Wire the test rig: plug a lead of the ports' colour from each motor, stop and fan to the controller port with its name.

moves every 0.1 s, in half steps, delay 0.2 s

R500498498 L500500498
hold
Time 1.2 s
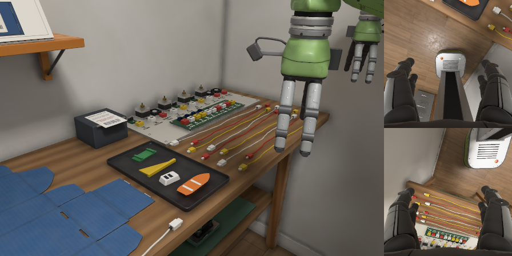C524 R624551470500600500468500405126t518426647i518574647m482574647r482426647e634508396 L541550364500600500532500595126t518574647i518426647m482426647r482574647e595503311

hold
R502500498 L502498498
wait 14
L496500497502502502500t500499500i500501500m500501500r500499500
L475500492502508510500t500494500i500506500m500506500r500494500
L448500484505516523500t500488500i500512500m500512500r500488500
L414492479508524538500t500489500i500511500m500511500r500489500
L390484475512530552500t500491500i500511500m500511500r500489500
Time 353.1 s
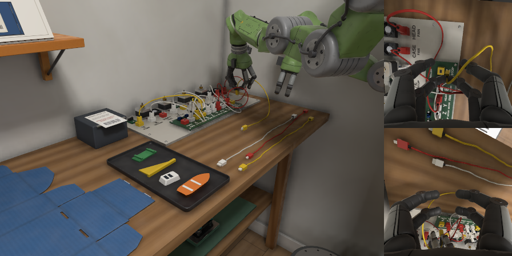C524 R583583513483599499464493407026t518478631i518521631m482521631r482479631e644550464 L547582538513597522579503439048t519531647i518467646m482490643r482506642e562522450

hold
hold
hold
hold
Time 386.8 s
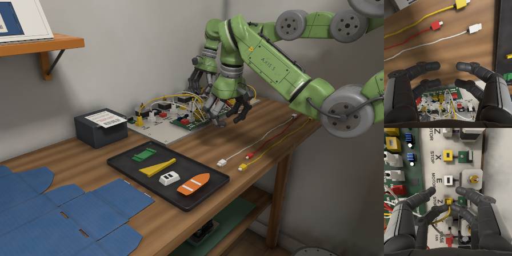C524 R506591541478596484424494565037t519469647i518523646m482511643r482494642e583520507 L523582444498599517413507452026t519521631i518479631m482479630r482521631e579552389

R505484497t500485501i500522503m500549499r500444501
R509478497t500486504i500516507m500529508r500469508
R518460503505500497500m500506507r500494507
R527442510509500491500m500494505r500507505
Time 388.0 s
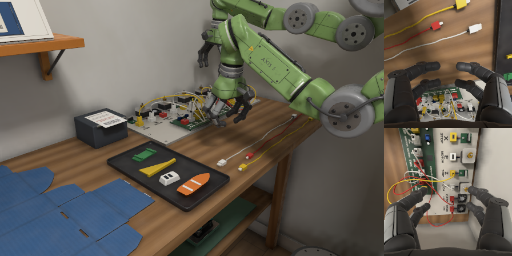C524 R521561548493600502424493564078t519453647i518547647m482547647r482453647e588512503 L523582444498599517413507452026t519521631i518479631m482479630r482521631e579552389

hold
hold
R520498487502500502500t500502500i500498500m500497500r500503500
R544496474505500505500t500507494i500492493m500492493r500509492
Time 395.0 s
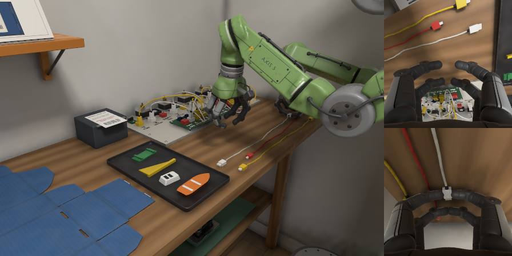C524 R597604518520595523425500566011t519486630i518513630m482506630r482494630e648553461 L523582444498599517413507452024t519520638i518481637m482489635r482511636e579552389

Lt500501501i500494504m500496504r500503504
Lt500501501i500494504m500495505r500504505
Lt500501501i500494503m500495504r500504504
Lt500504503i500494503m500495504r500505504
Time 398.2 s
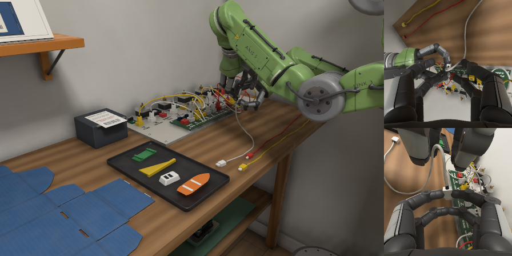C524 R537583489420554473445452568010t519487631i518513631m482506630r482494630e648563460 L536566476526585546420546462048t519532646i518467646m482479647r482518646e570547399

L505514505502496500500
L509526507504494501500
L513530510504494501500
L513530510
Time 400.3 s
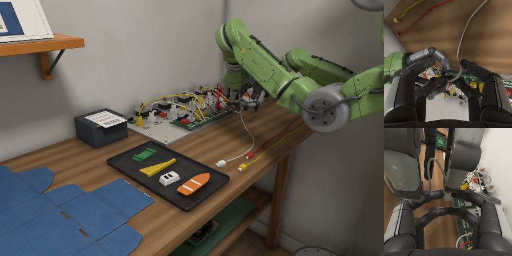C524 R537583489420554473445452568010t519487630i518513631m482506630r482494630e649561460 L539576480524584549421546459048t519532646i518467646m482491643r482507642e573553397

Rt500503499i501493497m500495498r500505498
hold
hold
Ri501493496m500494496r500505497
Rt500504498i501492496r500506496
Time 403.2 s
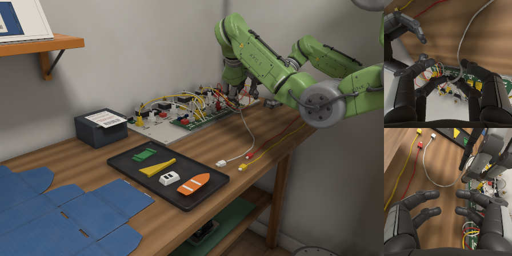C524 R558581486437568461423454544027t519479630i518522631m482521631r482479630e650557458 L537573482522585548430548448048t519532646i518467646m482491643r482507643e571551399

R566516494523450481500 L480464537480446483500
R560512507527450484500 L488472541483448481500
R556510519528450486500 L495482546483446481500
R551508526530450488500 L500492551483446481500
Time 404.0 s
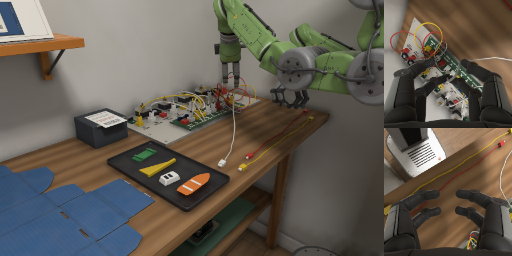C524 R584587492485593467412472463027t519479630i518522631m482521631r482479630e647548461 L532564502512593535507535406048t519532647i518467646m482491643r482507643e562535419

R510490542530452505500 L510506556483446481500
R499488544529452508500 L510506556482446483500
R491486545529452510500 L510508554482446483500
R487482547528452512500 L510512554485446481500
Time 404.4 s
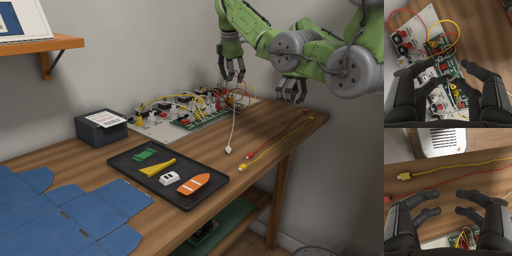C524 R586586501490598483432481429027t519479630i518522631m482521631r482479630e646550462 L534566514512596527546518413048t519532647i518467646m482491643r482507643e560527431

R485482542526456512500 L509526550486452484500
R487486534521464511500 L506558537490464488500
R490490523515474508500 L505576521495478493500
R497494510 L501562506499490496500
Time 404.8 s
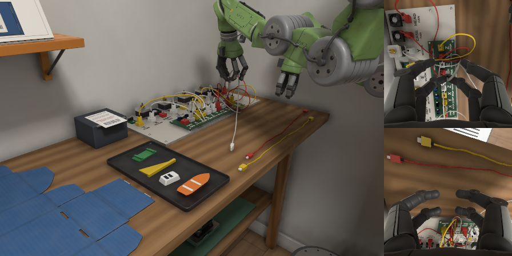C524 R583583511485599497459491409027t519479630i518522631m482521631r482479630e643556465 L536572524515597520574502433048t519532647i518467646m482491643r482507643e557521442

L500534498e498524500
hold
L501504496
hold
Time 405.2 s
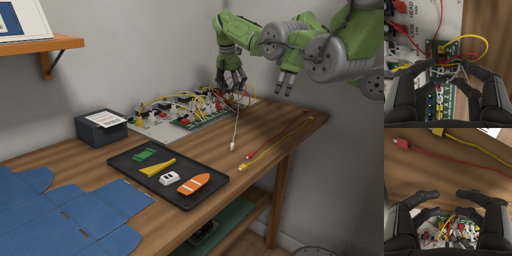C524 R583582513483599499464493407027t519479630i518522631m482521631r482479630e642557466 L536582525516597520577500436048t519532647i518467646m482491643r482507643e557525442

hold
hold
hold
hold
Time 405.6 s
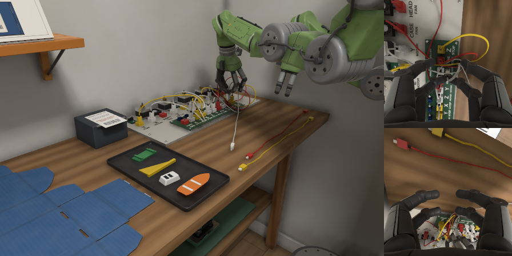C524 R583582513483599499464493407027t519479630i518522631m482521631r482479630e642557466 L536582525516597520577500436048t519532647i518467646m482491643r482507643e557525442

hold
hold
hold
hold
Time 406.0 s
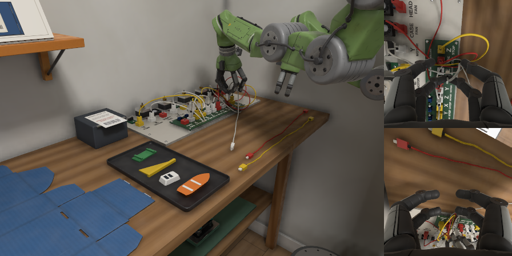C524 R583582513483599499464493407027t519479630i518522631m482521631r482479630e642557466 L536582525516597520577500436048t519532647i518467646m482491643r482507643e557526442

hold
hold
hold
hold
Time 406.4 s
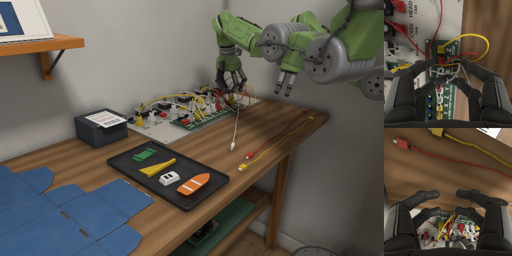C524 R583582513483599499464493407027t519479630i518522631m482521631r482479630e642557466 L536582525516597520577500436048t519532647i518467646m482491643r482507643e557526442

hold
hold
hold
hold
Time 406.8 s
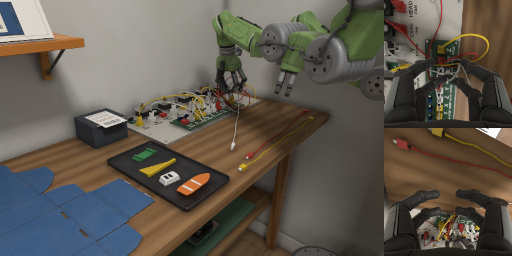C524 R583582513483599499464493407027t519479630i518522631m482521631r482479630e642557466 L536582525516597520577500436048t519532647i518467646m482491643r482507643e557526442

hold
hold
hold
hold
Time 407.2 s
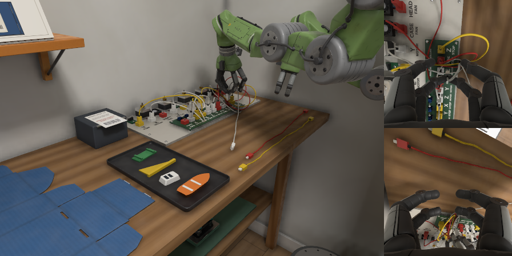C524 R583582513483599499464493407027t519479630i518522631m482521631r482479630e642557466 L536582525516597520577500436048t519532647i518467646m482491643r482507643e557526442

hold
hold
hold
hold
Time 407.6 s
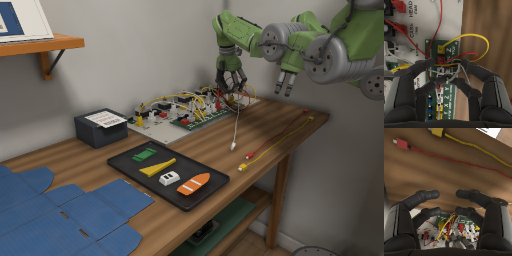C524 R583582513483599499464493407027t519479630i518522631m482521631r482479630e642557466 L536582525516597520577500436048t519532647i518467646m482491643r482507643e557526442

hold
hold
hold
hold
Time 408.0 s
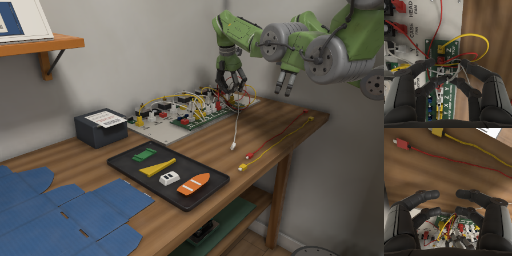C524 R583582513483599499464493407027t519479630i518522631m482521631r482479630e642557466 L536582525516597520577500436048t519532647i518467646m482491643r482507643e557526442

hold
hold
hold
hold
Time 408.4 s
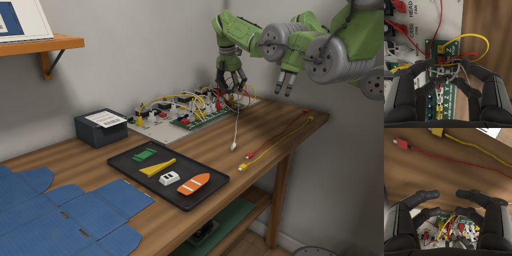C524 R583582513483599499464493407027t519479630i518522631m482521631r482479630e642557466 L536582525516597520577500436048t519532647i518467646m482491643r482507643e557526442

hold
hold
hold
hold
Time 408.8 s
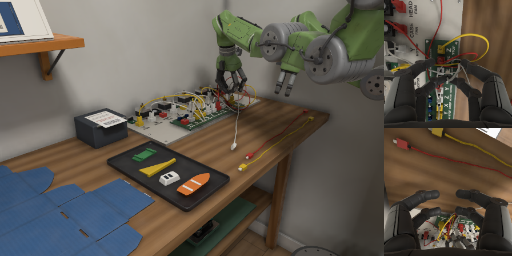C524 R583582513483599499464493407027t519479630i518522631m482521631r482479630e642557466 L536582525516597520577500436048t519532647i518467646m482491643r482507643e557526442

hold
hold
hold
hold
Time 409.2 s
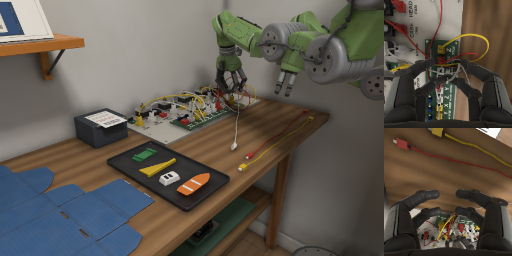C524 R583582513483599499464493407027t519479630i518522631m482521631r482479630e642557466 L536582525516597520577500436048t519532647i518467646m482491643r482507643e557526442

hold
hold
hold
hold
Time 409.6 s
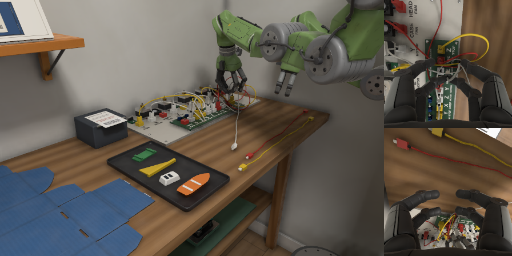C524 R583582513483599499464493407027t519479630i518522631m482521631r482479630e642557466 L536582525516597520577500436048t519532647i518467646m482491643r482507643e557526442

hold
hold
hold
hold
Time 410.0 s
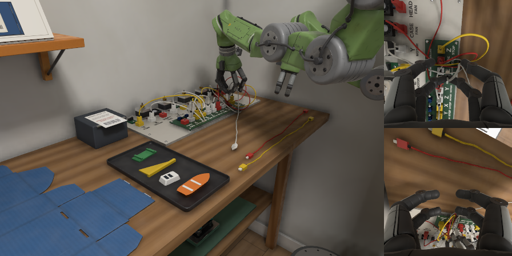C524 R583582513483599499464493407027t519479630i518522631m482521631r482479630e642557466 L536582525516597520577500436048t519532647i518467646m482491643r482507643e557526442

hold
hold
hold
hold
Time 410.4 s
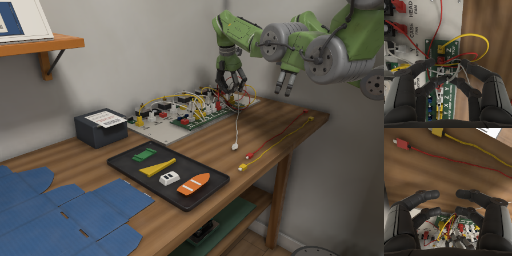C524 R583582513483599499464493407027t519479630i518522631m482521631r482479630e642557466 L536582525516597520577500436048t519532647i518467646m482491643r482507643e557526442

hold
hold
hold
hold
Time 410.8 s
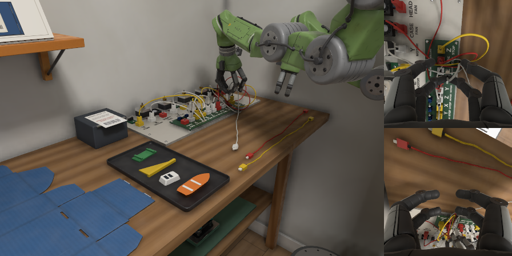C524 R583582513483599499464493407027t519479630i518522631m482521631r482479630e642557466 L536582525516597520577500436048t519532647i518467646m482491643r482507643e557526442

hold
hold
hold
hold
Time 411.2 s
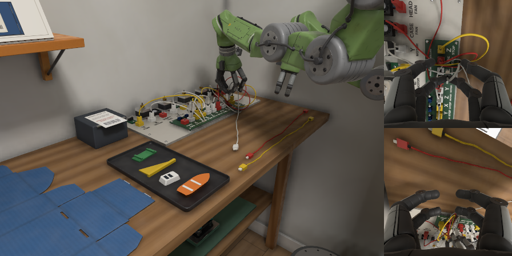C524 R583582513483599499464493407027t519479630i518522631m482521631r482479630e642557466 L536582525516597520577500436048t519532647i518467646m482491643r482507643e557526442

hold
hold
hold
hold
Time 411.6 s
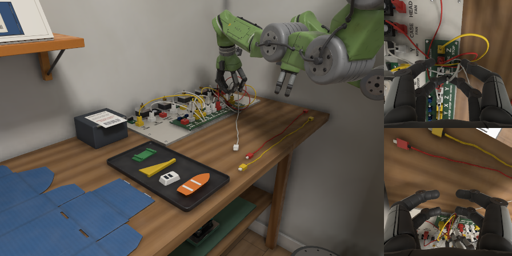C524 R583582513483599499464493407027t519479630i518522631m482521631r482479630e642557466 L536582525516597520577500436048t519532647i518467646m482491643r482507643e557526442

hold
hold
L497496504500500502500
L494496513499500504500
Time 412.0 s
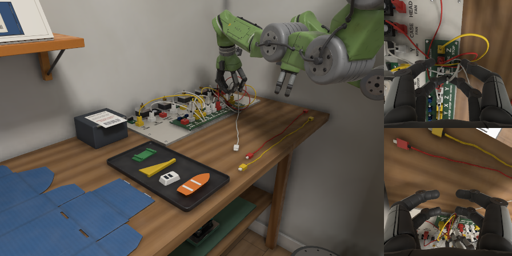C524 R583582513483599499464493407027t519479630i518522631m482521631r482479630e642557466 L536582525516597520577500436048t519532647i518467646m482491643r482507643e557526442

L488496524499502506500
L485498530
L484502528
L485510520500500502500
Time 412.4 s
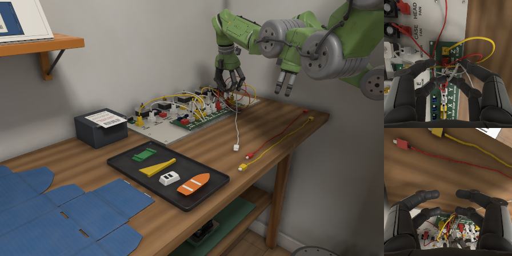C524 R583582513483599499464493407027t519479630i518522631m482521631r482479630e642557466 L534581530514597519576502435048t519532647i518467646m482491643r482507643e556522447

L491520509
L496524501
L495518491
L490508484
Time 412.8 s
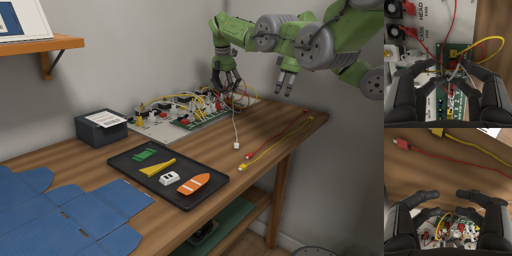C524 R583582513483599499464493407027t519479630i518522631m482521631r482479630e642557466 L531585533513597518576502435048t519532647i518467646m482491643r482507643e554521451

L491502480
L497500479
L507500481
L510498485
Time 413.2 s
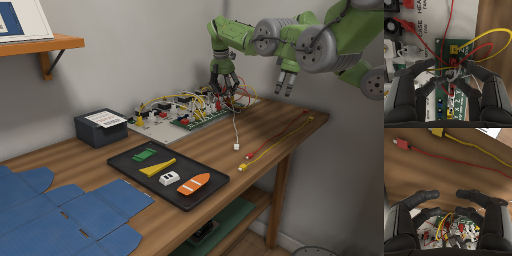C524 R583582513483599499464493407027t519479630i518522631m482521631r482479630e642557466 L530586530513597519576502435048t519532647i518467646m482491643r482507643e554524448

L512498490
L509498491
hold
L500498498
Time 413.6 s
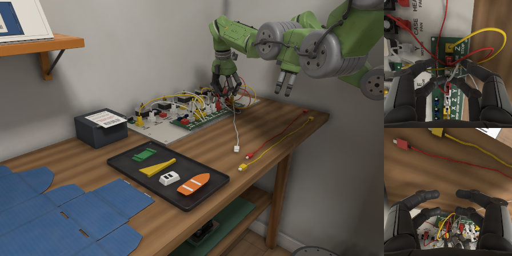C524 R583582513483599499464493407027t519479630i518522631m482521631r482479630e642557466 L532587528513597519576502435048t519532647i518467646m482491643r482507643e555525446

hold
hold
hold
L496498501502500500500
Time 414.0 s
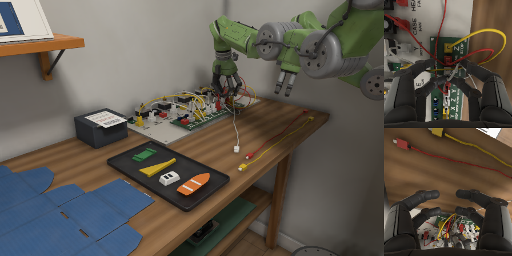C524 R583582513483599499464493407027t519479630i518522631m482521631r482479630e642557466 L532587528513597518576502435048t519532647i518467646m482491643r482507643e555525446

L493498505
L488498510502500500500
L488498514502500500500
L493500507
L503500496
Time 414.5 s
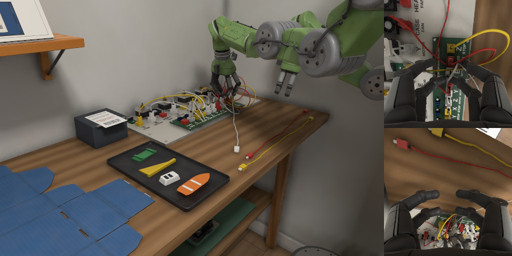C524 R583582513483599499464493407027t519479630i518522631m482521631r482479630e642557466 L530587530513597519576503435048t519532647i518467646m482491643r482507643e554524448

L510502487
L512498486
L512500488
L507500491
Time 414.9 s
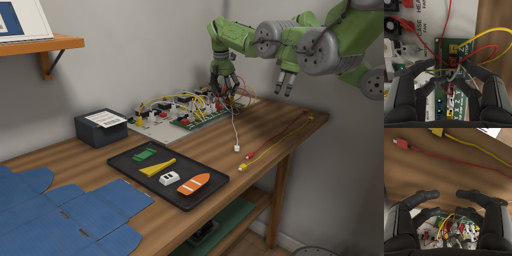C524 R583582513483599499464493407027t519479630i518522631m482521631r482479630e642557466 L530587530513597520576503435048t519532647i518467646m482491643r482507643e555525446

L503500492
L499500494
hold
hold
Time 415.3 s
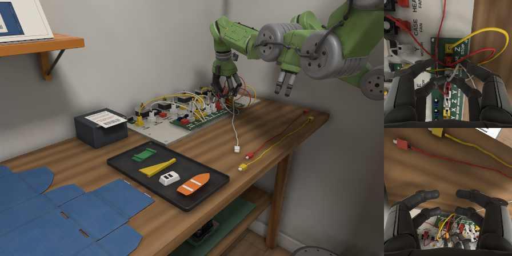C524 R583582513483599499464493407027t519479630i518522631m482521631r482479630e642557466 L532587529513597520576503435048t519532647i518467646m482491643r482507643e555526445

hold
L494498501
L489498506
L487498508500502500500
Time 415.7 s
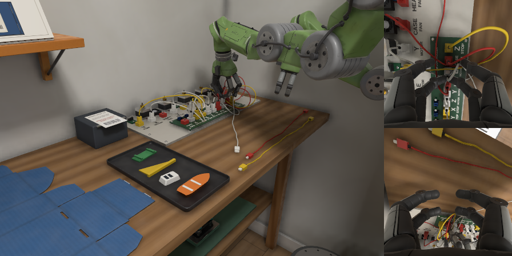C524 R583582513483599499464493407027t519479630i518522631m482521631r482479630e642557466 L532587528513597520576503435048t519532647i518467646m482491643r482507642e555526445

L487498508
L491496505
L496498501
Lm500516491r500485491
